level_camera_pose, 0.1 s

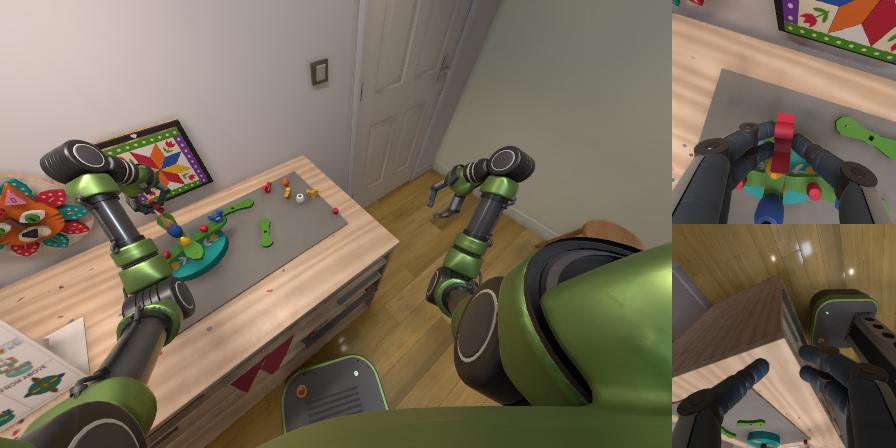R 329 559 484, -33 94 -11, 33 1 -94, 29, tips 0 -23 145, 12 23 146, -12 22 146. L -554 513 459, -28 95 12, 62 9 78, 12, tips 0 14 146, 12 -14 147, -12 -14 147. Base. Camera 718, 0 80 60, 100 0 0
R582640371467594489533501406029t500500500i500500500m500500500 L362628365472595512562509578012t500500500i500500500m500500500 B500500500

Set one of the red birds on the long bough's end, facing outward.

Rt500501500i500499500m500501500 L359629364471595512562509578000t500494497i500505498m500505498
